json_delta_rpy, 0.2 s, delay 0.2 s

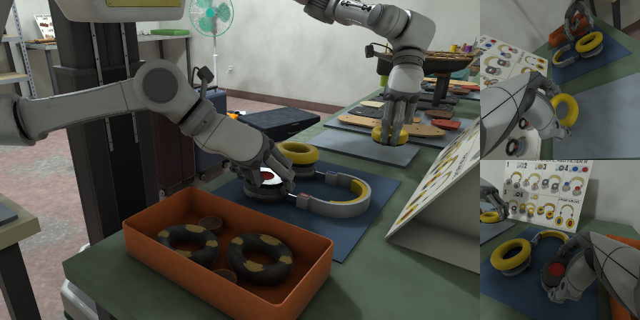R 540 -110 35, 0 50 -87, 100 4 2, 75, tips 11 5 133, 27 95 135, 7 98 135, -11 47 60. L 654 219 54, 0 1 -100, -30 95 1, 71, tips 12 -9 134, 26 -95 136, 7 -96 135, -11 -46 60. Base. Camera 860 -575 310, -57 72 -39, 78 62 0

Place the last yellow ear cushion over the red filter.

{"right": {"position": {"x": -0.8, "y": 1.8, "z": 12.4}, "rotation": {"roll": -3.7, "pitch": -0.1, "yaw": -0.5}, "grip": 0.79, "thumb": {"thumb_x": 1.2, "thumb_y": 6.4, "thumb_z": 0.1}, "index": {"index_x": 0.3, "index_y": -5.2, "index_z": 0.1}, "middle": {"middle_x": 0.0, "middle_y": -5.3, "middle_z": 0.1}, "ring": {"ring_x": 0.1, "ring_y": -1.1, "ring_z": 4.1}}, "left": {"position": {"x": -7.1, "y": -10.1, "z": 5.0}, "rotation": {"roll": -0.1, "pitch": 0.1, "yaw": 11.3}, "grip": 0.53, "thumb": {"thumb_x": 0.9, "thumb_y": -10.3, "thumb_z": -1.0}, "index": {"index_x": 0.1, "index_y": 5.6, "index_z": 0.0}, "middle": {"middle_x": 0.2, "middle_y": 4.8, "middle_z": -1.0}, "ring": {"ring_x": 0.0, "ring_y": 0.3, "ring_z": -1.0}}}
